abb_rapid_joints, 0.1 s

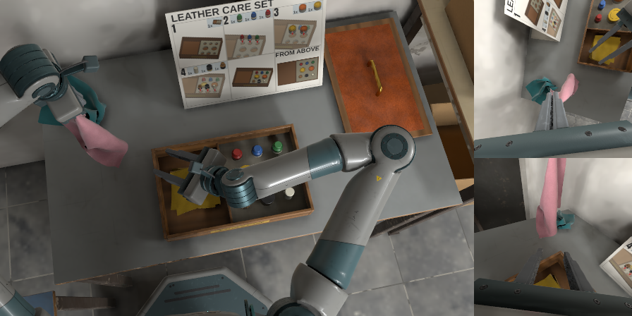R joints 98 44 -91 144 -131 55 -115, 504 -9 140, 50 65 -57, 79 -62 0, 50. L joints 126 29 -89 89 109 -102 -6, 607 137 354, 25 0 -97, -90 -36 -24, 2. Torso joints 519. Base. Camera 145 -124 1264, 29 -6 -95, -17 -99 1
T_ROB_R: MoveAbsJ [97.9,43.9,-91.3,144.3,-131.2,55.4,-115.2], vmax, fine, tool0;
T_ROB_R: g_MoveTo 50.2;
T_ROB_L: MoveAbsJ [126.2,28.6,-88.6,89.5,108.9,-101.6,-6.1], vmax, fine, tool0;
T_ROB_L: g_MoveTo 2.3;
Set_torso [518.6];
Set_base [0.0,0.0,0.0];

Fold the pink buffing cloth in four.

T_ROB_R: MoveAbsJ [98.9,43.4,-91.1,144.0,-129.7,55.4,-115.7], vmax, fine, tool0;
T_ROB_R: g_MoveTo 52.5;
T_ROB_L: MoveAbsJ [126.9,28.5,-89.7,88.5,109.5,-101.8,3.9], vmax, fine, tool0;
T_ROB_L: g_MoveTo 0.8;
Set_base [0.1,0.1,0.0];
